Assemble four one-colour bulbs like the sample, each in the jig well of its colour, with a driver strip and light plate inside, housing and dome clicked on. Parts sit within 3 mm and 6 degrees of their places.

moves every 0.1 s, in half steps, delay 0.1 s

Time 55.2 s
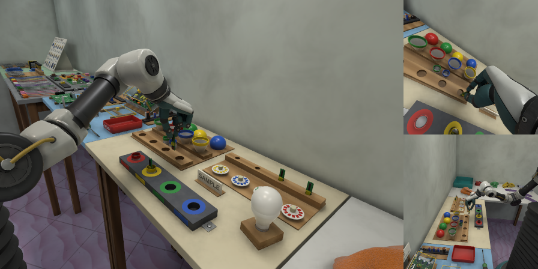C523 R481567410496600508577497564000t515535624i516554626m507544569r490541562l479540556e426550326

R400494494
R415498494500502500500
R433502495
R458510497
R476516500
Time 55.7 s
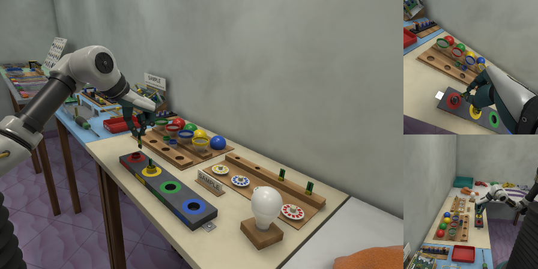C523 R459567408497600509578497563000t515535624i516554626m507544569r490541562l479540556e403558331

R491514500
hold
R499500502
hold
hold
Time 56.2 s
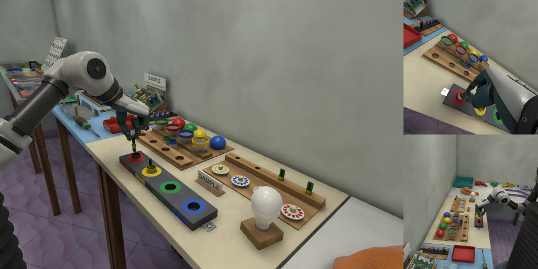C523 R456569408496600509577497563000t515535624i516554626m507544569r490541562l479540556e398559331

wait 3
R499498502
hold
R499498502
hold
hold
R502504501498504499500
R504510500498508499500
R502518501
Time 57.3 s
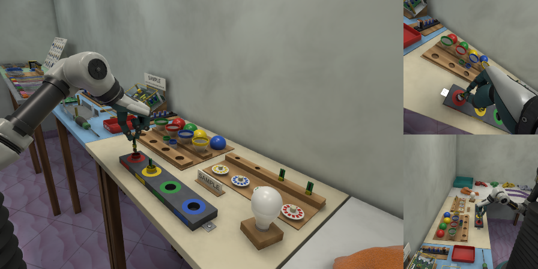C523 R457570409497600508578497563000t515535624i516554626m507544569r490541562l479540556e398559332

R500522500
R498524499
R498524499
R497518501
R497512501
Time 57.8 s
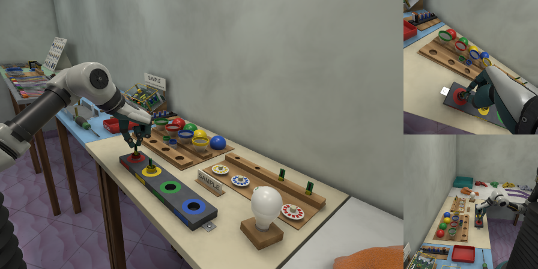C523 R457576408497600508580498560000t515535624i516554626m507544569r490541562l479540556e396559330

R497506501
R497502501
hold
hold
Rt501502500i500498500
Rt500499500i500499500
